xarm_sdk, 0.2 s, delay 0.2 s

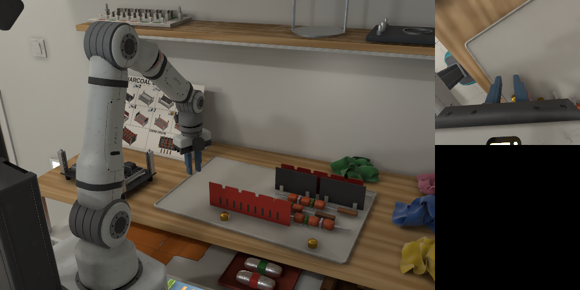R 465 63 989, 0 0 -100, 96 -27 0, 21. Base. Camera -457 -775 1638, 71 57 -42, 61 -79 -3
arm.set_servo_cartesian([464.5, 63.3, 988.5, -179.8, 0.0, 74.3])
arm.set_gripper_position(165)
base.move(0.0, 0.0, 0.0)

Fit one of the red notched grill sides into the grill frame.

arm.set_servo_cartesian([485.6, -40.4, 990.7, -180.1, 0.0, 90.6])
base.move(-0.1, 0.0, 0.0)
